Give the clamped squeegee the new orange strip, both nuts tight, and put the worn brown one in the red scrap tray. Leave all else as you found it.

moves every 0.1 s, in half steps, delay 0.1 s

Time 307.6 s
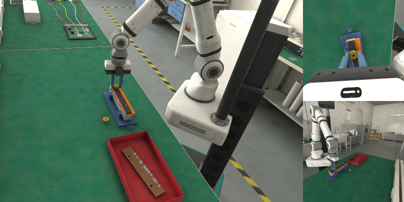C535 R486652483500600500598500520024e551528495

R501498502498620501500
R501498502499618498500
R501498502499618498500
R501500502497620499500
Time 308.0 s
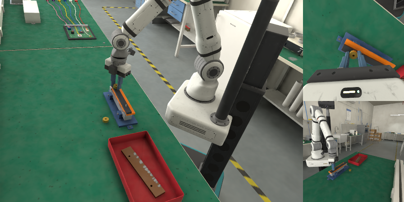C535 R486652483500600500581500441024e551528495

R501500502497620499500
R501500502497620499500
R501500502499620498500
R501500502497620499500
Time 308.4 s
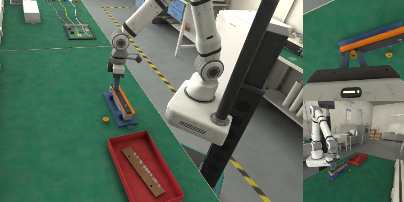C535 R486652483500600500510500401024e551528495

R500500500497618499500
R500500500497618499500
R500500500498620501500
R500500500498620501500
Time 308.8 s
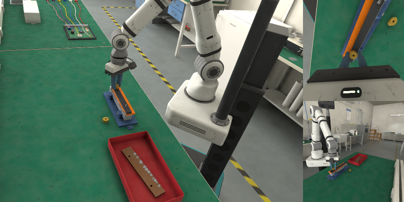C535 R486652483500600500433500425024e550528495

R500498500498620501500
R500498500498618501500
R500500500498618501500
R500500500498620501500
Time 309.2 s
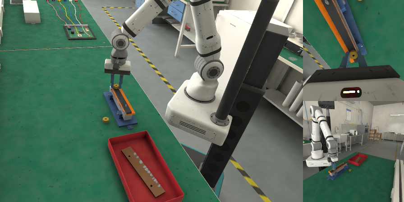C535 R486652483500600500400500500024e550528495

R500500500498620501500
R500500500498620501500
R500498500498612501510
R500498500498572501506
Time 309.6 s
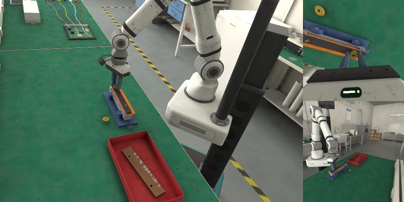C535 R487652483500600500433500574024e551528495

R500498500500530500500
hold
hold
hold
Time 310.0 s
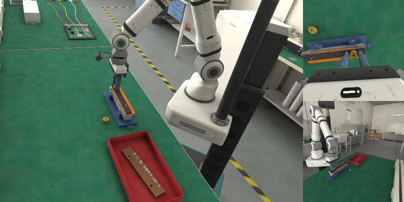C535 R486652483500600500460499592030e551528495

R500500500500452500500
R500500500500406500500
R500500500500382500500
R500500500500382500500
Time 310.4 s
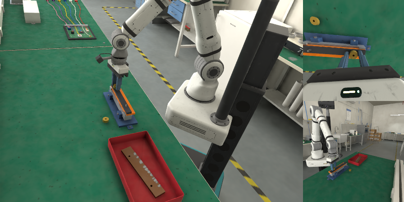C535 R486652483500600500434500575030e551528495

R500500500500382500500
R500500500501380502500
R500500500503380501500
R500500500503380501500
